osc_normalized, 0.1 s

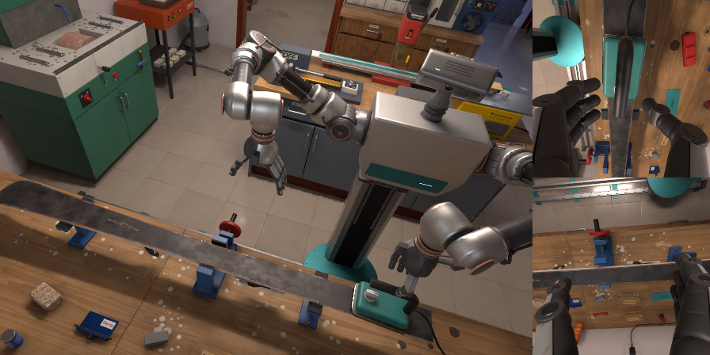R 411 -460 390, 0 0 -100, 0 100 0, 126, tips 0 -75 145, 23 74 147, 0 74 147, -23 74 147. L 548 -27 316, 0 0 -100, 100 -5 0, 53, tips 0 36 144, 23 -34 146, 0 -34 146, -23 -34 146. Base. Camera 1050 -318 1047, -70 -13 -71, -28 96 10

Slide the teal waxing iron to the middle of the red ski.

[0.000, 0.000, 0.000, 0.000, 0.000, 0.000, -1.00, 0.000, 0.000, 0.000, 0.000, 0.000, 0.000, 0.000, 0.000, 0.000, 0.000, 0.000, 0.000, 0.002, 0.007, -0.025, 0.000, 0.000, 0.000, 0.17, 0.000, -0.009, 0.001, 0.000, 0.013, 0.001, 0.000, 0.013, 0.001, 0.000, 0.013, 0.001, 0.000, 0.000, 0.000]
